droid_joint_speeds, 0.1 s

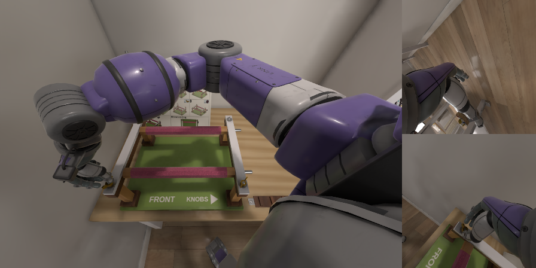R joints 110 23 -89 114 71 -70 37, 409 62 977, -10 -16 -98, 54 82 -19, 17, tips 15 31 124, 24 63 125, 6 63 125, -10 40 66. L joints 15 26 -96 32 97 -33 75, -196 246 483, -65 -65 -40, 31 -70 64, 96, tips 15 12 123, 21 -106 124, 4 -106 125, -13 -107 122. Torso joints 444. Base. Head -40 50. Camera 140 -50 1325, 49 -42 -76, -64 -76 0

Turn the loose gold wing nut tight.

[-0.11, -0.09, 0.17, -0.54, 1.14, -0.02, -2.81, 0.82, 0.000, 0.000, 0.000, 0.000, 0.000, 0.000, 0.000, 0.000, 0.000, 0.000, 0.000, 0.000, 0.00, 0.00, 0.00, 0.00, 0.00, 0.00, -0.01, 0.00, 0.000, 0.000, 0.000, 0.000, 0.000, 0.000, 0.000, 0.000, 0.000, 0.000, 0.000, 0.000, -0.001, 0.000, 0.000, 0.00, 0.00, 0.00]
